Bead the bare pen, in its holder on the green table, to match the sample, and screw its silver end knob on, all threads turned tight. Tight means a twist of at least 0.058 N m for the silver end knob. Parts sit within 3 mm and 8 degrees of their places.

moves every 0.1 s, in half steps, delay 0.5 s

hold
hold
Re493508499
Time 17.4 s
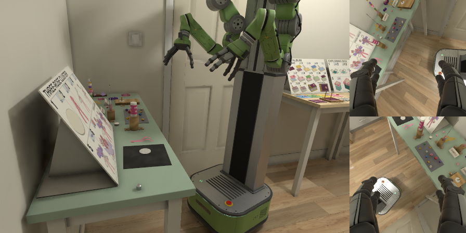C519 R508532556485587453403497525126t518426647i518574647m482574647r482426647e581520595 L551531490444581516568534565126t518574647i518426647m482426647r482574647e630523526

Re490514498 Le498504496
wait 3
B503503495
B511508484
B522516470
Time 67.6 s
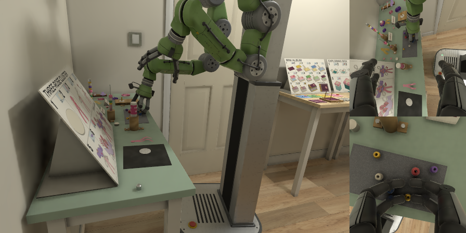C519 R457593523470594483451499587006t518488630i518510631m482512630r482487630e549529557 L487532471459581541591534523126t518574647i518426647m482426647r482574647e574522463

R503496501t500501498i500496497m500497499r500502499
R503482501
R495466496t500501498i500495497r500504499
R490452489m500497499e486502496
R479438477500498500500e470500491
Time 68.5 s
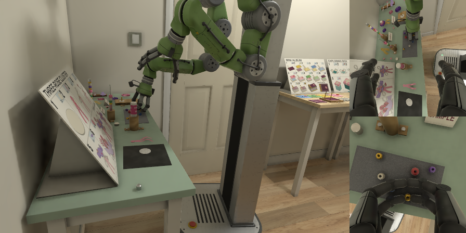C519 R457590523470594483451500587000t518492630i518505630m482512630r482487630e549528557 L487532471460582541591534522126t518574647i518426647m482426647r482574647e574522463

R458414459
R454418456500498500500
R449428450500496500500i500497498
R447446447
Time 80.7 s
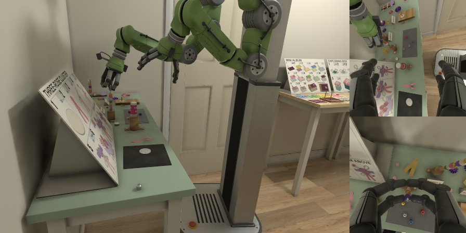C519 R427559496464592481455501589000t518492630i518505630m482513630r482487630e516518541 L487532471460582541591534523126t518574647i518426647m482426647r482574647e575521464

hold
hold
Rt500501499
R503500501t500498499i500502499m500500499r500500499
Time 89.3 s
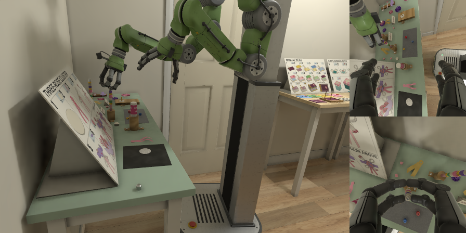C519 R427557495468592476440500580000t518492630i518504630m482513631r482487630e515518541 L486532471460582541591534523126t518574647i518426647m482426647r482574647e574522464

Rt500498500i500502500m500499499r500501499
R501500502t500492501i500510501m500503500r500497500
Rt500489501i500515501m500506500r500494500
Rm500506500r500494500
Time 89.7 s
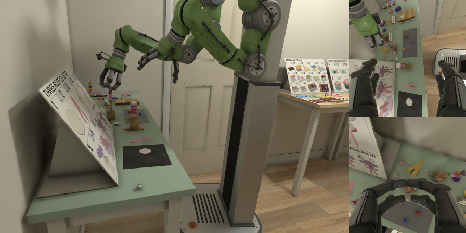C519 R427557495468592476440500580000t518491630i518505630m482513631r482487631e515518542 L487532471460582541591534523126t518574647i518426647m482426647r482574647e574522464

Ri500508500m500504500r500496500
hold
hold
R502496499t500501500i500499500
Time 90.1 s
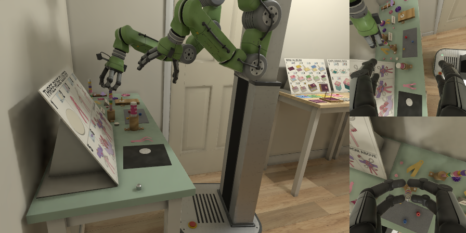C519 R427558495468592476440500580007t518487631i518509630m482514630r482486630e515518542 L487532471460582541591534523126t518574647i518426647m482426647r482574647e574522464

R502484499i500499500
R503466501
R508442503
R517428502500502500500
R547454507501506502500
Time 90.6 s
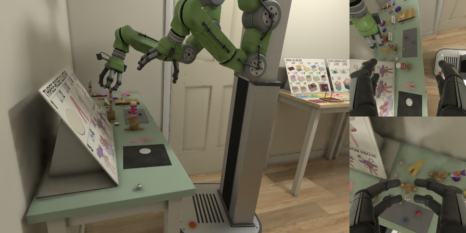C519 R427558495468592476440500580024t518480631i518520631m482519631r482481631e515518542 L487532471460582541591534523126t518574647i518426647m482426647r482574647e574522464

R572494512499510503500
R565542511497512504500
R542576507497510504500
R525594505498510501500
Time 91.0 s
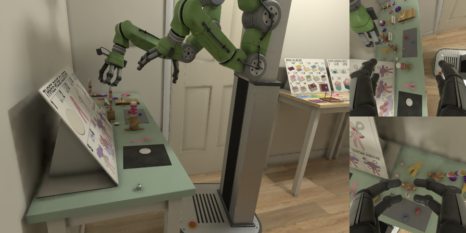C519 R428550495468591476440500580022t518481631i518519631m482519631r482481631e515516541 L486532471460582541591534523126t518574647i518426647m482426647r482574647e574522464

R515598503499512503500
R513598502497510504500
R514596504497510504500
R514582504497508504500
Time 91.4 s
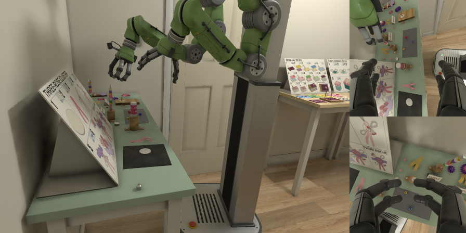C519 R439548496464590477445499584022t518481631i518519631m482519631r482481631e525519545 L487532471460581542591534522126t518574647i518426647m482426647r482574647e574522464

R513564502497506504500
R508542503497504504500
R505520502499502503500
R504508503
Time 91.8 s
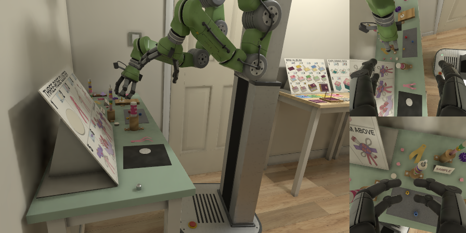C519 R443569497461590479452500588022t518481631i518519631m482519631r482481631e533524549 L486532471460582541591534523126t518574647i518426647m482426647r482574647e574522464

hold
hold
hold
R500510500500502500500
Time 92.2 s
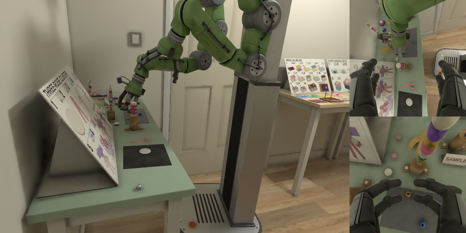C519 R445584497458588480457500590022t518481631i518519631m482519631r482481631e537526550 L487532471460582541591534523126t518574647i518426647m482426647r482574647e574522464

R498524501
R498530501
R501532502498502501500
R503522501
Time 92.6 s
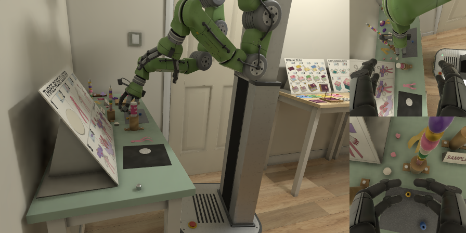C519 R445585498458588480457500590022t518481631i518519631m482519631r482481631e537526551 L487532471460582541591534523126t518574647i518426647m482426647r482574647e574522464

R503512501
R502504499
hold
hold
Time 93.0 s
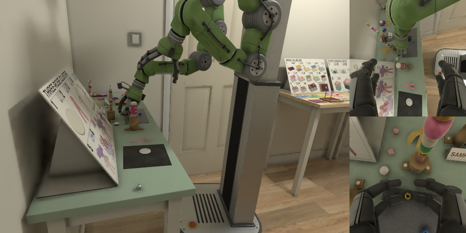C519 R444590498458588480458500591022t518481631i518519631m482519631r482481631e536527550 L487532471460582541591534523126t518574647i518426647m482426647r482574647e574522464

Rt500503500i500497500m500498501r500502501
Rt500505500i500495500m500496501r500504501
Ri500495500
Rt500504500i500495500m500495501r500505501
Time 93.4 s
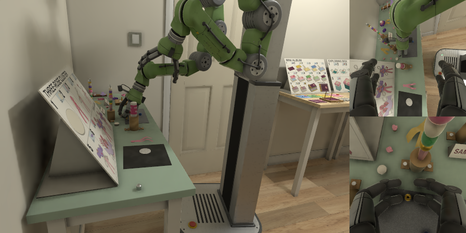C519 R445592498457588480458500591022t518481631i518519631m482519630r482481630e536527550 L487532471459581541591534523126t518574647i518426647m482426647r482574647e574522464

Rt500503500i500495500m500495500r500505500
Rt500503500i500495500m500495500r500505500
Rt500503500i500495500m500495500r500505500
Rt500504500i500495500m500501501r500500501
Rt500504500i500495500m500501500r500499500
